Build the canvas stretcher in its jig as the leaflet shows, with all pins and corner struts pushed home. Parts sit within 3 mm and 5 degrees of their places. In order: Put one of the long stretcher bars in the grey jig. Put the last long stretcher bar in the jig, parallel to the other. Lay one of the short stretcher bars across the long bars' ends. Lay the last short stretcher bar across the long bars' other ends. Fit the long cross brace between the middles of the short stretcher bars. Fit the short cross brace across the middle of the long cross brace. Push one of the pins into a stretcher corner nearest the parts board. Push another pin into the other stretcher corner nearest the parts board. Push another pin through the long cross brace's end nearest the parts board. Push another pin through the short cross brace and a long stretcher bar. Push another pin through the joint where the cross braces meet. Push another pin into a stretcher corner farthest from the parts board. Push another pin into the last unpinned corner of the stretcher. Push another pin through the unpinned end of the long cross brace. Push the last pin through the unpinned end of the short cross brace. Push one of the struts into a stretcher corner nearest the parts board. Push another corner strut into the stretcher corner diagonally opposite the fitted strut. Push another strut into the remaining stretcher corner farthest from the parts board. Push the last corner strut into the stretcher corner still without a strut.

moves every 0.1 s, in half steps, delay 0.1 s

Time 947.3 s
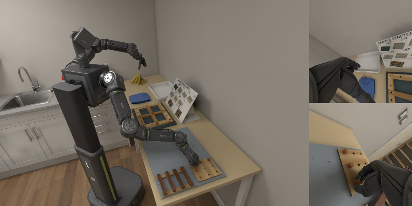C529 R542705426500600500578500438009t513528604i519551605m506549605r492534549l482533544e453633431 L465599603500600500450500414081t513510603i518411604m503410605r489410602l476412586e377544592

R495466503
R495454511500498500500
R490444534500490500500t501509497r499501499l500501500e490478476
R482438561500482500500
R474442594500474500500
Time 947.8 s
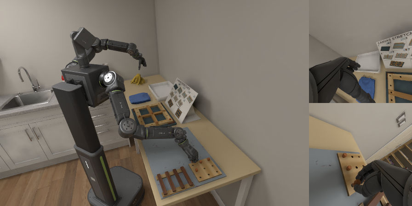C529 R542697429500600500580499440009t513528604i519551605m506549605r492535548l482535543e451631428 L465599603500600500450500413081t513510603i518411604m503410605r489410602l476412586e377544592

R466454619502468501500
R464470635501464502500
R462484643501460502500e501504504
R460492647500460500500e509508511
R460496649502458501500
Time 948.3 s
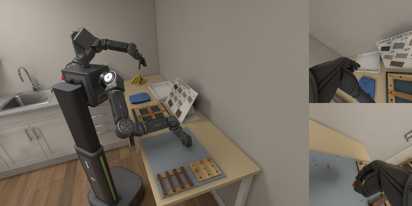C529 R536690453500600499591500459009t513528604i519551605m506549605r491535547l482535543e449630426 L465599603500600500450500413081t513510603i518411604m503410605r489410602l476412586e378544592

R460498649502460501500
R460498647502460501500
R460498647502460501500
R460498647502458501500e540520535
R460498649502458501500e546520541
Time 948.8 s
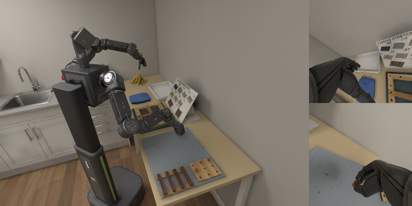C529 R528690483500600499599500486009t513528604i519551605m506549605r491535547l482535543e452633431 L465599603500600500450500414081t513510603i518411604m503410605r489410602l476412586e378543592

R460498649502458501500e550520548
R460498647502460501500
R460498647502460501500
R460498647502460501500
R460498649502458501500
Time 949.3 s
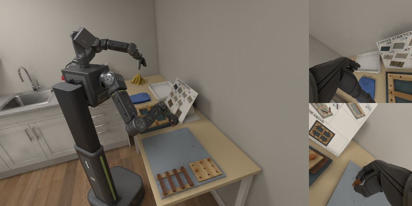C529 R521690513500600500599500513009t513528604i519551605m506549605r491535547l482535543e461638441 L465599603500600500450500414081t513510603i518411604m503410605r489410602l476412586e378544592

R462496649500458500500
R462496647500458500500
R462496647502460501500
R460498647502460501500
R460496649502460501500
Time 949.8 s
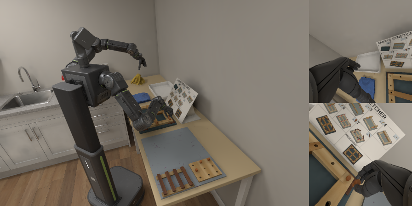C529 R513690542500600499591501540009t513528604i519551605m506549605r491535547l482535543e469644458 L465599603500600500450500414081t513510603i518411604m503410605r489410602l476412586e378543592

R460496649502458499500
R460496649502458499500
R460496649502458499500m499496499r500501499
R460496649502458501500
R460496649502460501500
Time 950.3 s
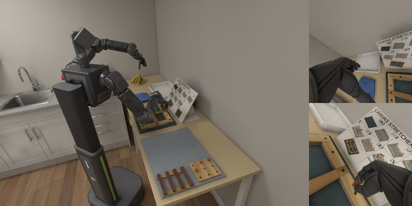C529 R506690572500600499577500564009t513528604i519551605m505549605r491536547l482535543e472647480 L465599603500600500450500413081t513510603i518411604m503410605r489410602l476412586e378543592

R462496647502460501500
R460496649502460499500
R460498647502460499500t501507498m500497499
R461500645502460499500
R466504630502464499500m500498499
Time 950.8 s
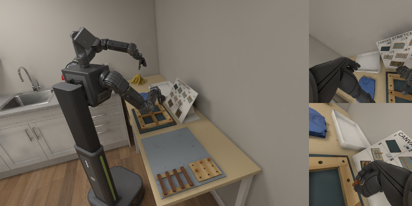C529 R499690601499600499556501583009t513528604i519551605m505549605r491536547l482535543e471644505 L465599603500600500450500413081t513510603i518411604m503410605r489410602l476412586e378543592

R469508612502468499500t501506498
R476512580501478498500i500495498
R484512554501484498500
R491508529t501509498m500497499
Ri499495499
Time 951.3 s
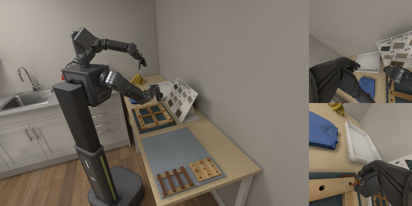C529 R494693620500600499540501591009t513528604i520550604m505549605r491536547l482535543e467636526 L465599603500600500450500413081t513510603i518411604m503410605r489410602l476412586e378543592

R497498503t501508498
Rt501505499i499496499m500498500
Rt500503499i499497499m501499500r500500501
Rt500502499i499498499r500499502l501499501
R499502498504500501500m500500499r500499503l501499502
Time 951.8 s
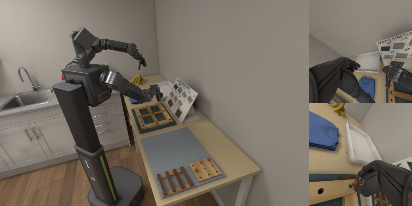C529 R494693622500600500539500592010t512527604i520551605m505549606r491536547l482535543e467634529 L465599603500600500450500414081t513510603i518411604m503410605r489410602l476412586e378543592

R499512496507500504500t501502500i500499500l500499503
R500518494507500504500t501503500i500498500r500499502l500499502
R499518496t501506499i499497499m500498500
R497512497t501505499r500500499
R496510499t500504499r500501499
